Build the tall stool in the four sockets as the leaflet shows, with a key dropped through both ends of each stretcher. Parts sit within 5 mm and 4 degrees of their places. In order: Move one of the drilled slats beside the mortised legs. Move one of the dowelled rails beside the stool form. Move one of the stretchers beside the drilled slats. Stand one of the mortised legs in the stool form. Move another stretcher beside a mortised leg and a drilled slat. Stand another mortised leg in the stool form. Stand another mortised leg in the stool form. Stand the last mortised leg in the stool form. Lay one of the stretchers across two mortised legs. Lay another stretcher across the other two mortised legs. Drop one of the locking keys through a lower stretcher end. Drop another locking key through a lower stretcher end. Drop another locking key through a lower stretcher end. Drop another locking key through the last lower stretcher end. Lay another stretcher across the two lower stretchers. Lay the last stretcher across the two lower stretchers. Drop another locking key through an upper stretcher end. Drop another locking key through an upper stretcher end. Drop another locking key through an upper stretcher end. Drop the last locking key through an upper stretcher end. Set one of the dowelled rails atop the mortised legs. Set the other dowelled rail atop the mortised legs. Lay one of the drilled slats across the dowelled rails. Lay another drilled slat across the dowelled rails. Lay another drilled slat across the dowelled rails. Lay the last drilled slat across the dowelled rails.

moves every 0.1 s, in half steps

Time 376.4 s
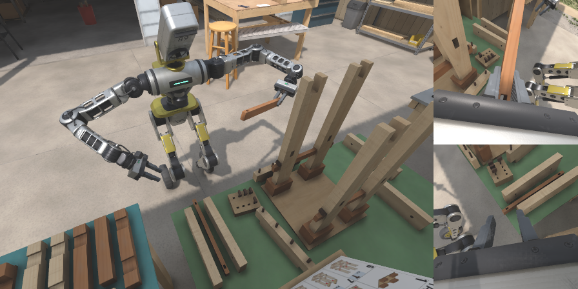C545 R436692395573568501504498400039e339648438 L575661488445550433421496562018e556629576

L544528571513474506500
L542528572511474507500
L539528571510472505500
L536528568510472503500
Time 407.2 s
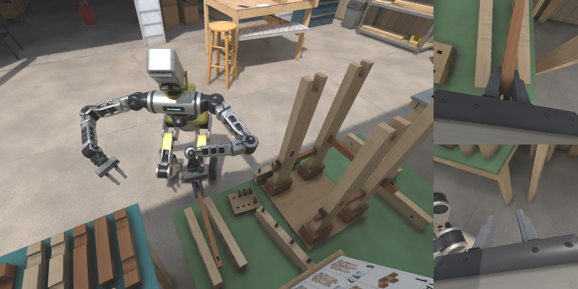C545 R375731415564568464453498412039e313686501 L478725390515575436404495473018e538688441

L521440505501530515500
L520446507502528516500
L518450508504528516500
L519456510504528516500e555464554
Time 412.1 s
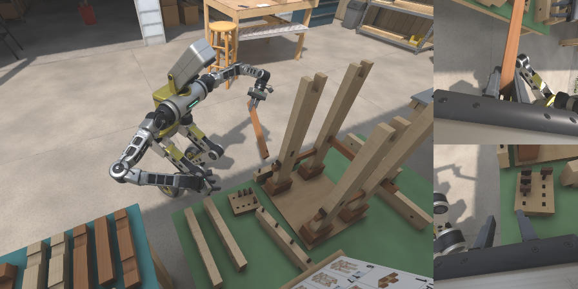C545 R502731410561568540556498417039e396687395 L550694520471577444418450474018e532670612

B500500557
B500500550
R499500498 B500500544
B500500537
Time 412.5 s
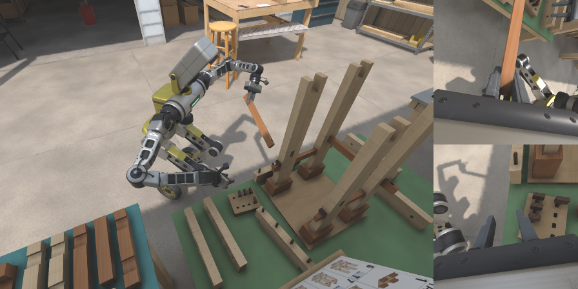C545 R517731421554568549569498427039e416687390 L548694537480577440423449461018e516670625

B500500529
R497500499 B500500521
L499500498 B500500514
hold
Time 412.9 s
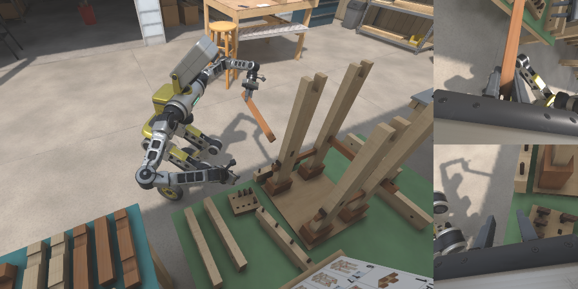C545 R523731426551568553573498432039e424686388 L547694544484577439426449456018e508670630

L501498497
hold
hold
L500500500
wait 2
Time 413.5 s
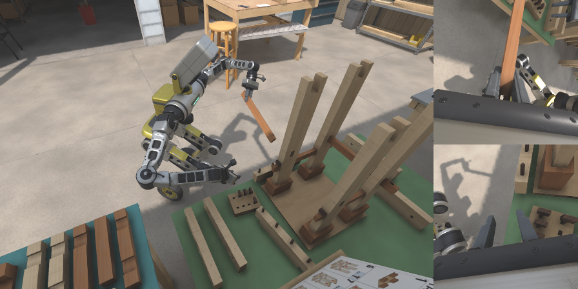C545 R524731426551568553574498432039e424686388 L547694544484577439426450456018e509670629

hold
L505498490499502492500
L511496479498506484500
L517494466496508478500
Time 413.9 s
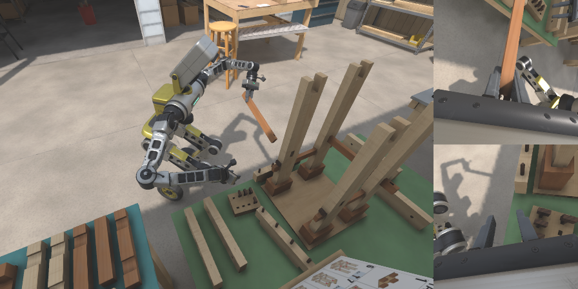C545 R524731426551568553574498432039e424686388 L548694541488578439421455458018e510670629

L521492458496510472500
L522492456497510469500
L522492456497510469500
L522492456497510469500
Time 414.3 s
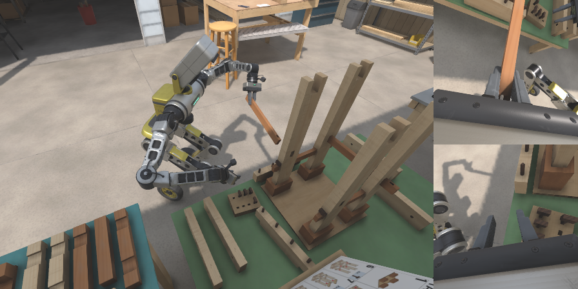C545 R524731426551568553574498432039e424686388 L553692531501578438410473465018e516672625

L522490456496510467500
L522492456496510467500
L522492456495510470500
L518492463497510475500
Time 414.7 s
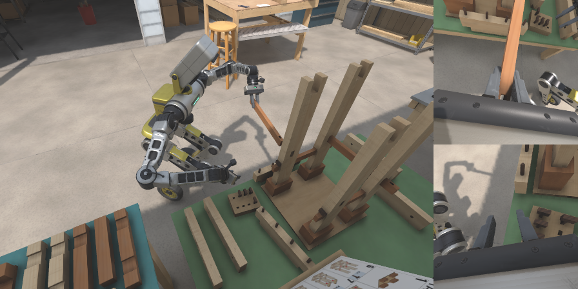C545 R524731426551568553574498432039e424686388 L557691523513576436405492471018e521673620

L513494472497506482500
L514496474498502490500
L514498474
L512498476
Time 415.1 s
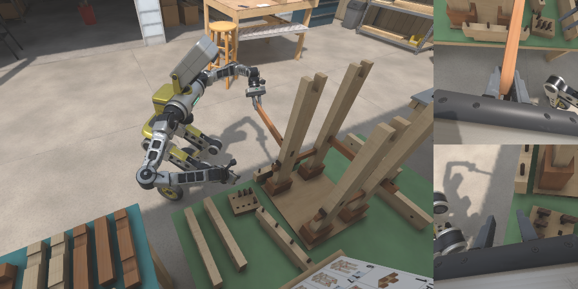C545 R524731426551568553574498432039e424686388 L561690516517575436403500474018e526674615

L508500482
L505500490
hold
hold
hold
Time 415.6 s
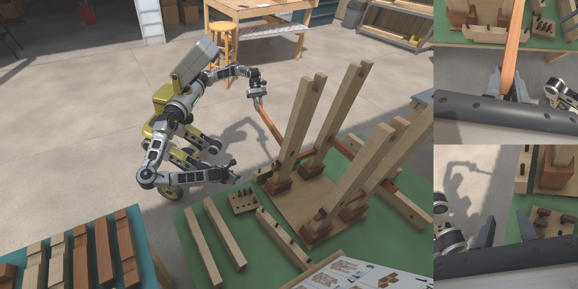C545 R524731426551568553574498432039e424686388 L561690514517575436403500474018e528674613

L497496493
L496494484
L498494484
L500494489
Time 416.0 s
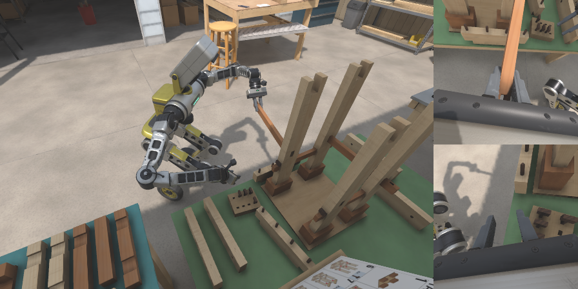C545 R524731426551568553574498432039e424686388 L561690512517575436403500474018e529674611

L499496492
L502498493
L503500497
L504498500
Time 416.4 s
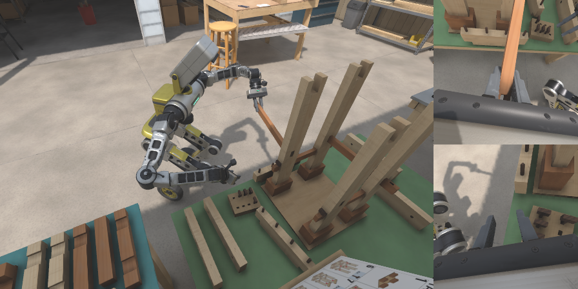C545 R524731426551568553574498432039e424686388 L561689511517575436403500474018e530674610

L507498502
L507498502
L506500500
L506500500
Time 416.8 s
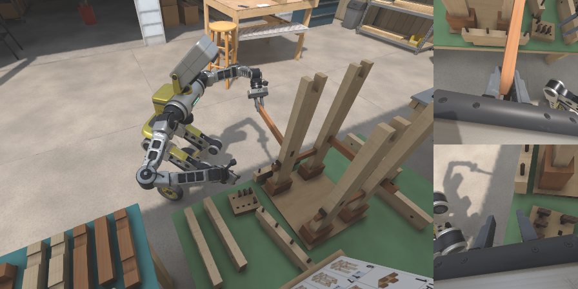C545 R524731426551568553574498432039e424686388 L563689511517575436403500474018e531674610

L506500498
L503498497
L502498495
L502500495
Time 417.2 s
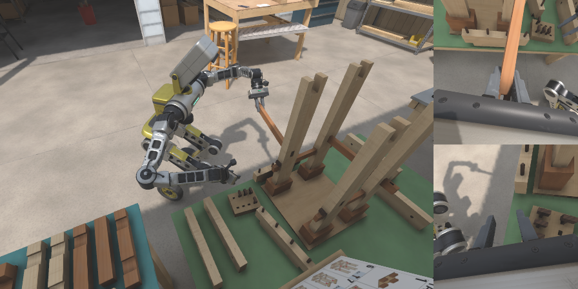C545 R524731426551568553574498432039e424686388 L563689510517574435403500475018e531674609

hold
hold
hold
L490502495499494498500
L478504491497490499500
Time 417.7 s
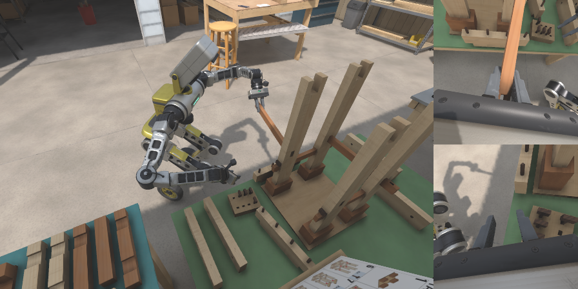C545 R524731426551568553574498432039e424686388 L563690509518574435404500473018e531675609

L465502486498486501500e500490500
L458500479498484501500
L457498476500484500500
L461500476500484500500
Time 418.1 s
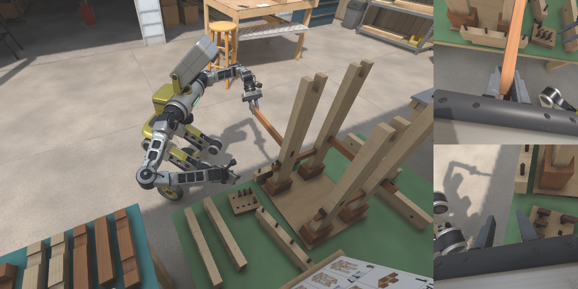C545 R524731426551568553574498432039e424686388 L554690505526574438407500462019e532673607

L470500477500488500500
L483500477498492501500
L495500474
L506500470
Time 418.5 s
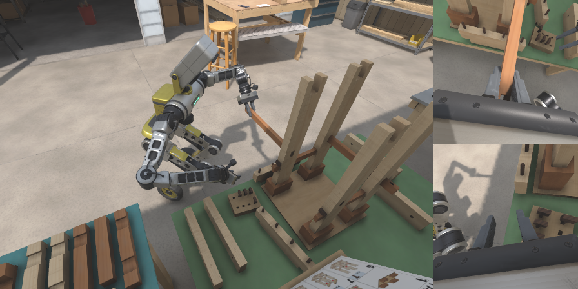C545 R524731426551568553574498432039e424686388 L550690501530574439410500456019e536672602

L519500454
L530498437
L535498427
L534498425
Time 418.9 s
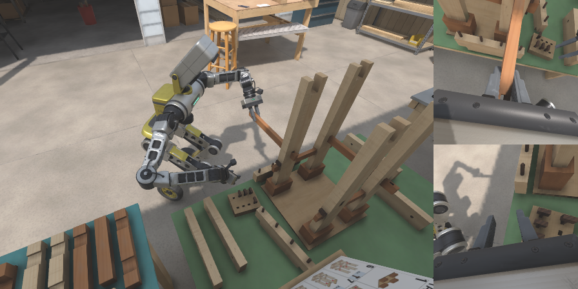C545 R524731426551568553573498432039e424686388 L555690490529574440410500456019e542673589

L535498427
L536496426
L536496426
L535498427e508488431
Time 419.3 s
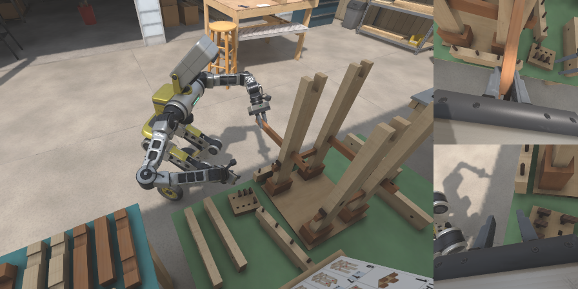C545 R524731426551568553573498432039e424686388 L563690474529574440410500456018e545672574

L535498427
L535498427
L535498427
L535498427
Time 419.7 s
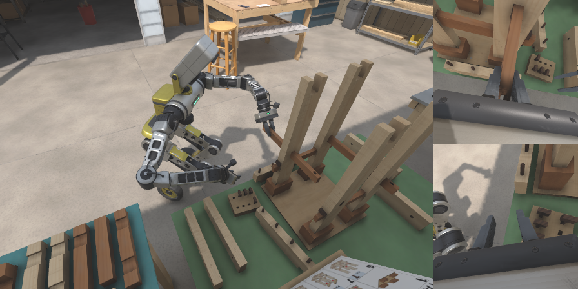C545 R524731426551568553573498432039e424686388 L571690457530574440410500456018e545670558

L532498432
L529498440
L523498453
L515500467
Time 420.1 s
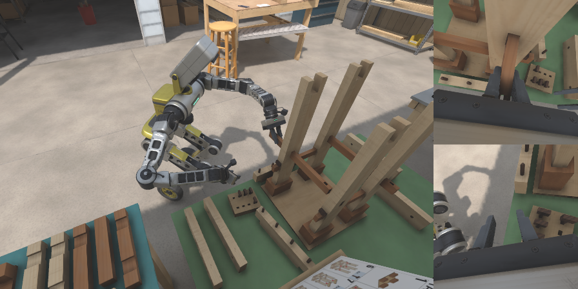C545 R524731426551568553573498432039e424686388 L578690444530574440410500456018e543668544

L508500482
hold
hold
hold
L502498495500502500500
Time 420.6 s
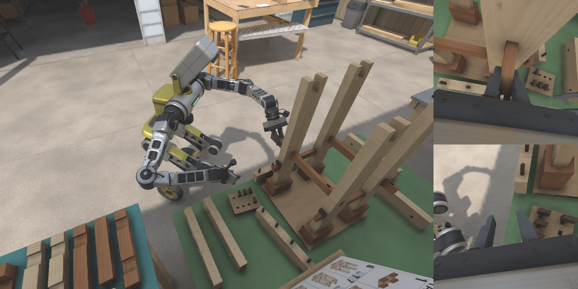C545 R524731426551568553574498432039e424686388 L579690442530574439410500456018e542668542

L505498492
L505498490
L504498492500500500500
L502498493
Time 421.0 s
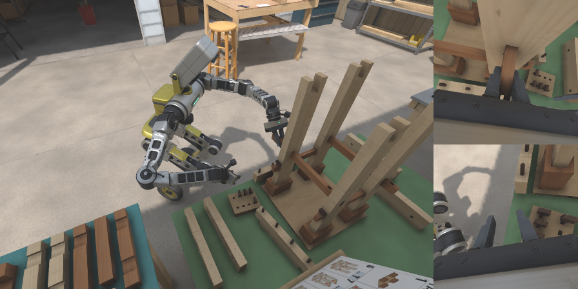C545 R524731426551568553574498432039e424686388 L580690440529574440410500457018e541668539

hold
hold
L499498498499498498500
hold
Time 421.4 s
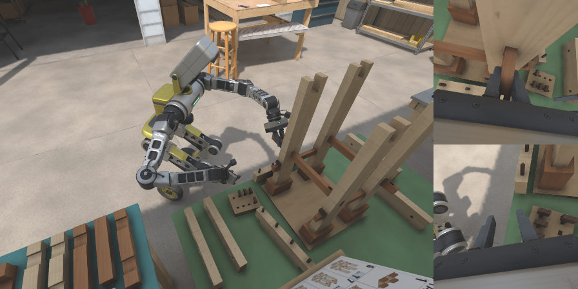C545 R524731426551568553574498432039e424686388 L580690440530575440410500456018e541667538

L499500498498498501500
L501500497
hold
hold
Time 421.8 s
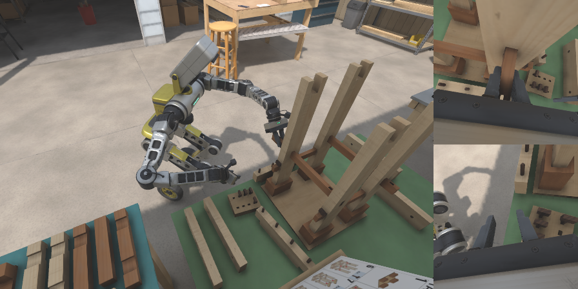C545 R524731426551568553574498432039e424686388 L580690439530575440411500455018e541667538

L501500497499500498500
L502500495
L504500492500502500500
hold
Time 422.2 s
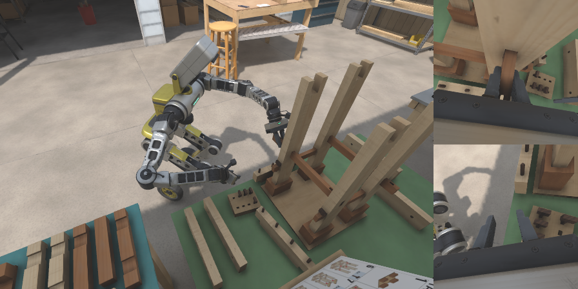C545 R524731426551568553574498432039e424686388 L581690438530575440410500456018e540667537

hold
hold
L504498492
L507498485
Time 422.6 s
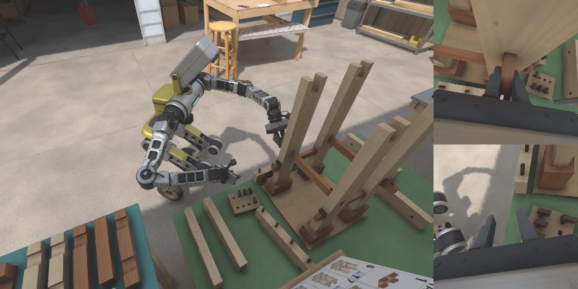C545 R524731426551568553574498432039e424686388 L581690437529575440410500456018e540667536

L506498483
L504500488
L502500493
L501500497500500500510
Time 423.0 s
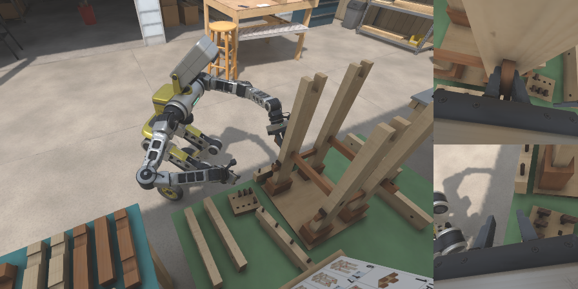C545 R524731426551568553574498432039e424686388 L582690435530575440410500456018e538666532

hold
hold
hold
L500502504
L489502523
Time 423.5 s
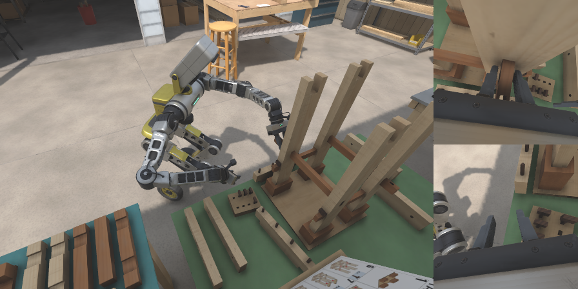C545 R524731426551568553574498432039e424686388 L582690435529575440410500456028e538666532

L479500542
L477500552e525508567
L478500549e519504563
L486500531
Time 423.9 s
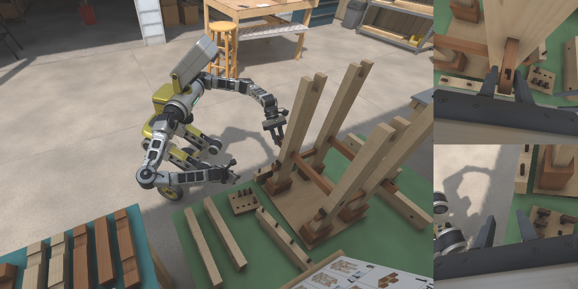C545 R524731426551568553574498432039e424686388 L577690445530574440410500456028e543668545

L493502511
hold
hold
L500500500500500500471
